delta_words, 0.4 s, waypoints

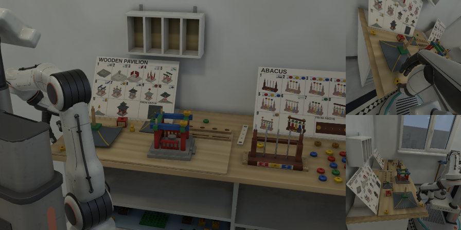R -439 682 1378, 0 100 0, 87 0 50, 37, tips 21 37 177, 34 96 178, 9 96 178, -14 57 94, -30 56 84. Base. Camera 751, 0 39 92, 100 -1 0

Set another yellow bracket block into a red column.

R right 2 down 31 near 1 open 1t500500500m500500500r500500499l500500499 B500500500
